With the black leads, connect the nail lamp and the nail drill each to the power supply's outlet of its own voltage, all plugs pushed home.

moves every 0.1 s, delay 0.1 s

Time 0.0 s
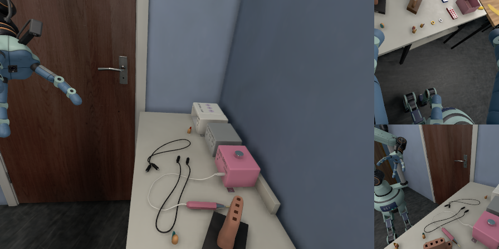C529 R432548339558557441430498429142t500418647i571541647m429541647e370479300

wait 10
B500501500
B501504500
B502508500
B502511500
B503515500
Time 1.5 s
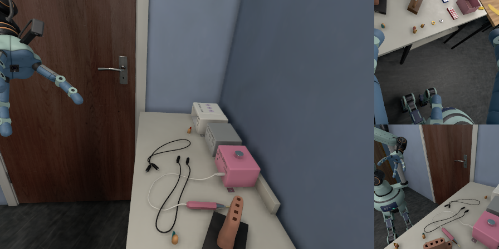C529 R433548341558557442430498429142t500418647i571541647m429541647e372479303

B504519500
B505522500
B505525500
B506528500
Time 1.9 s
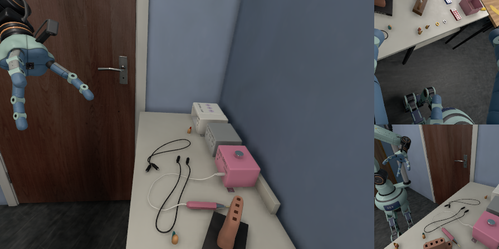C529 R437548349558557442430498429142t500418647i571541647m429541647e375479311

B506530501
B507532501
B507534500
B508536500
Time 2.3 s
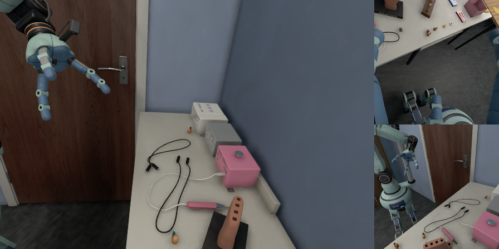C529 R442548362558557442430498429142t500418647i571541647m429541647e381479325

B508537500
B508538500
B508539500
B508538500
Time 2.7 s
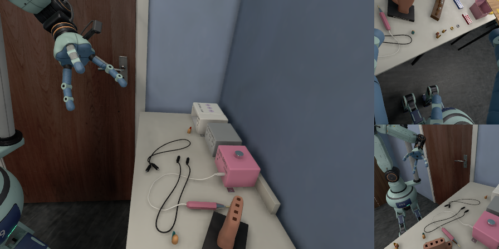C529 R449548377558557442430498429142t500418647i571541647m429541647e388479340

B508537500
B508536501
B507535501
B507534500
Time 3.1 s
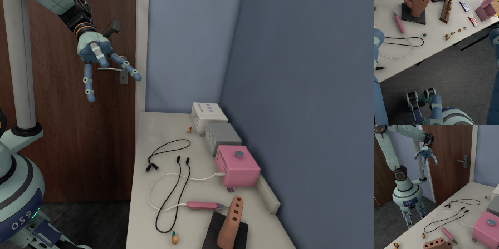C529 R455548393558557442430498428142t500418647i571541647m429541647e394479356

B507533500
B506530500
B506527500
B505524500
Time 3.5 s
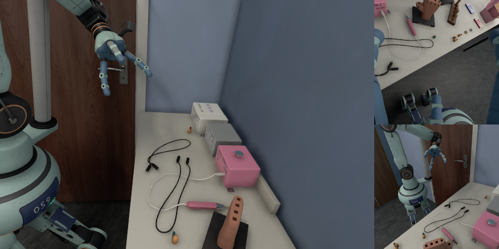C529 R461548406558557442430498428142t500418647i571541647m429541647e400479368

B504521500
B504518500
B503515500
B502511500
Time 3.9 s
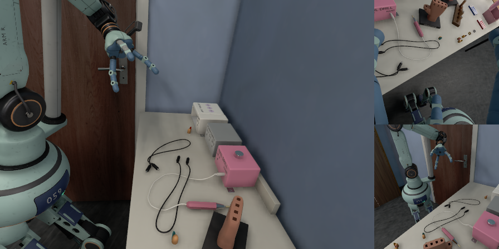C529 R465548415558557442430498428142t500418647i571541647m429541647e403479376

B502507500
hold
hold
hold
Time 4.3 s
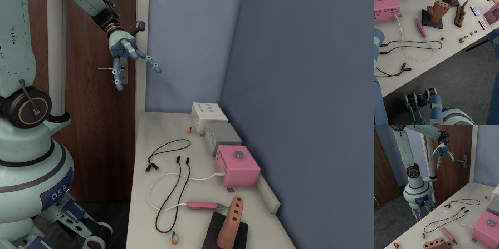C529 R466548417558557442430498428142t500418647i571541647m429541647e404479378

hold
hold
hold
hold
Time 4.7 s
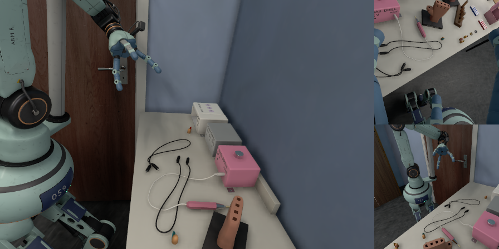C529 R466548417558557442430498428142t500418647i571541647m429541647e404479378

R501502500502502499500t500508500i493496500m507496500
R502505500505505497500t500512500i490494500m510494500
R502508499508508495500t500511500i490495500m510495500
R503510499511510494500t500508499i491495499m509495499
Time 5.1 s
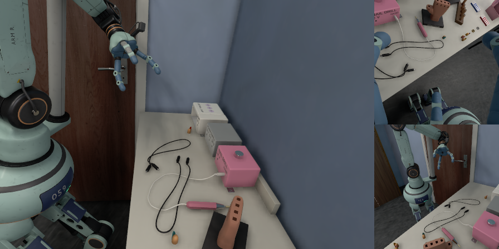C529 R466550417557558442425506434125t500429647i561535647m439535647e404479379

R504511499513511494500t500506500i491495500m509495500
R504511499513512494500t500505500i491494500m509494500
R503511499512512494500t500506500i490494500m510494500
R503511499512511493500t500507500i490494500m510494500
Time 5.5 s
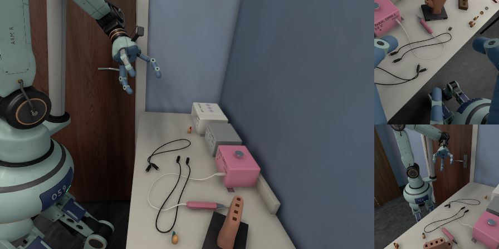C529 R468556416552564443417525451103t500437647i550529647m450529647e404479379

R504511498512511493500t500508500i490494500m510494500
R504512498513512493500t500508500i490494498m510494498
R504512499513512494500t500508500i490494494m510494494
R504512499513512494500t500508500i490494490m510494490
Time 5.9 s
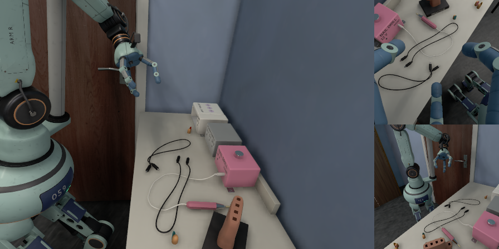C529 R469561416550568447413542473076t500447647i537521644m463521644e404479380

R504512499513512495500t500508500i489494488m511494488
R503513499513512495500t500512494i490495491m510495491
R504513498512512495500t500512491i491495496m509495496
R504513498513512496500t500512488i492496499m508496499
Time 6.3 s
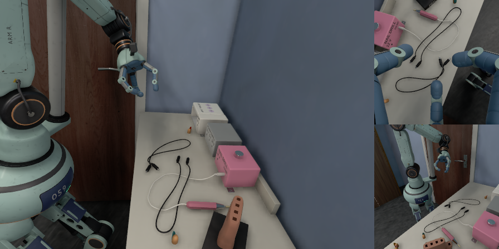C529 R471567415546574451415552498048t500461642i524514633m476514633e404479380

R504514499514512497500t500512491i495497500m505497500
R504515498514512497500t500509495
R505515498513512497500t500507498
R505515498513512497500t500505500
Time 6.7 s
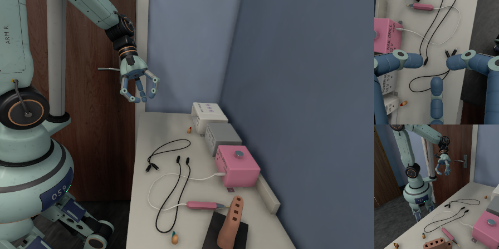C529 R473574414542581459420554525032t500473633i520511633m480511633e403479380

R505516498514512498500t500504500
R504516498514512499500t500503500
R504516498514512499500
R505517498514512499500
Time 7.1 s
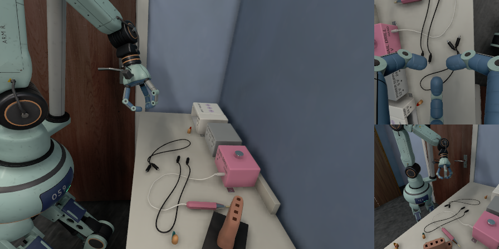C529 R475581414538587469429549550029t500478633i519511633m481511633e403479380

R505517498514512499500
R505517498514511500500
R505517497514511500500
R505517497514512500500
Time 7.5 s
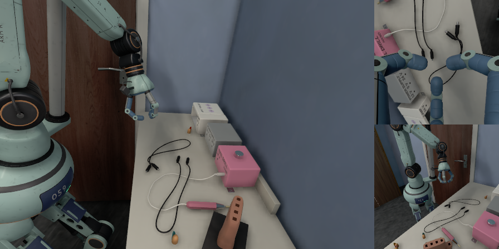C529 R477589413534592482440536572029t500478633i519511633m481511633e402479380

R504518498513513501500
R505519498512514501500
R505520498511515501500
R505520498511515502500
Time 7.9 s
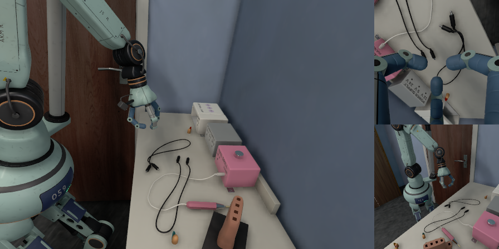C529 R479597413531595493457521588029t500478633i519511633m481511633e406479383

R505520498509515503500
R505520498508516503500
R505520498507517503500
R505520498506517504500
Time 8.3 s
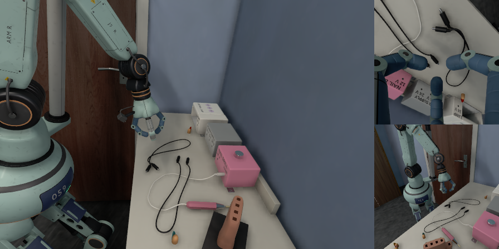C529 R481606412526597498480507598029t500478633i519511633m481511633e414481386

R505520499504517506500
R505520499503517506500
R505519499503516506500
R505519498502517506500
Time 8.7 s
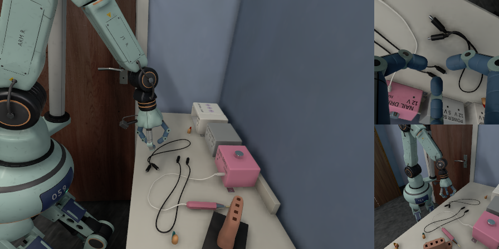C529 R483615411516599498506501600029t500478633i519511633m481511633e425485390

R505519498502517507500
R506519499502517507500
R505518499502516506500
R504517499502515506500
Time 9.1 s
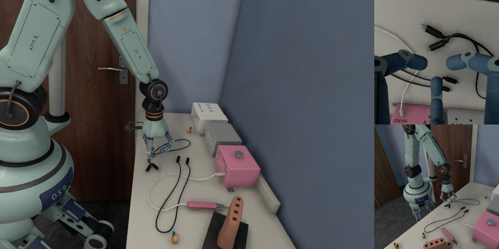C529 R485624411506600499531499595029t500478633i519511633m481511633e436490392

R504514499501512505500
R502510499501508503500
R501505499501505502500
hold
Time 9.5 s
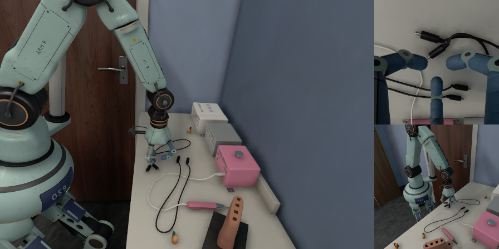C529 R486628410500600500544500590029t500478633i519511633m481511633e441493393

hold
hold
R500506502500503500500
R500512503500506500500
R501518503500507500500
